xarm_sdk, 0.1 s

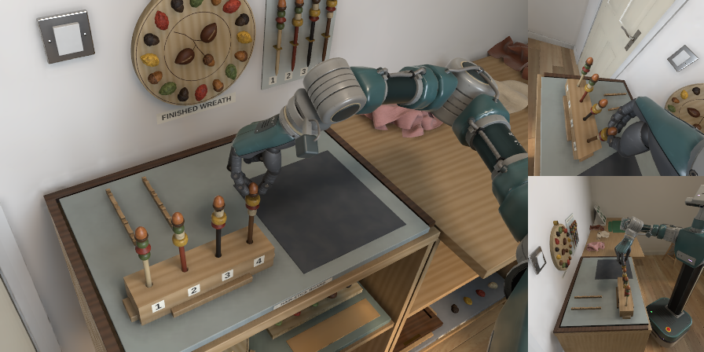R 515 -116 207, 0 0 -100, 96 27 0, 9, tips 14 34 124, 25 59 126, 6 58 125, -10 43 56, -22 42 51. Base. Camera 224 427 785, 33 -66 -67, -87 -49 5
arm.set_servo_cartesian([514.7, -115.7, 207.2, -179.8, -0.1, 105.9])
arm.set_gripper_position(81)
arm.move_thumb(14.4, 34.3, 124.4)
arm.move_index(24.6, 58.9, 125.7)
arm.move_middle(5.9, 58.1, 125.1)
arm.move_ring(-10.4, 43.0, 55.9)
arm.move_little(-22.0, 41.8, 51.2)
base.move(0.0, 0.0, 0.0)

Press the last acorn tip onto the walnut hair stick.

arm.set_servo_cartesian([513.8, -115.2, 201.8, -179.8, -0.2, 105.9])
arm.set_gripper_position(0)
arm.move_thumb(17.6, 52.9, 118.4)
arm.move_index(21.8, 46.4, 120.9)
arm.move_middle(6.2, 51.3, 122.2)
arm.move_ring(-10.7, 43.3, 55.6)
arm.move_little(-21.4, 41.1, 51.5)
base.move(0.0, -0.2, 0.0)
